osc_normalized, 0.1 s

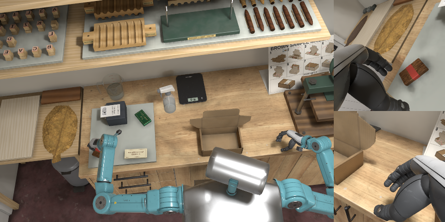R 375 -320 132, -7 49 -87, 99 14 0, 40, tips 15 20 124, 21 74 126, 4 75 125. L 410 609 128, 0 0 -100, -41 -91 0, 68, tips 15 -6 125, 21 -88 126, 4 -88 126. Base. Camera -352 157 1676, 53 5 -84, -3 -100 -8

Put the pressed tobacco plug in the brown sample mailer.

[0.000, 0.000, 0.000, 0.000, 0.000, 0.000, 0.17, 0.000, 0.000, 0.000, 0.000, 0.000, 0.000, 0.000, 0.000, 0.000, 0.000, 0.000, 0.000, 0.000, 0.000, 0.000, -0.41, 0.000, 0.000, 0.000, 0.000, 0.000, 0.000, 0.000, 0.000, 0.000, 0.073, 0.082, -0.009]
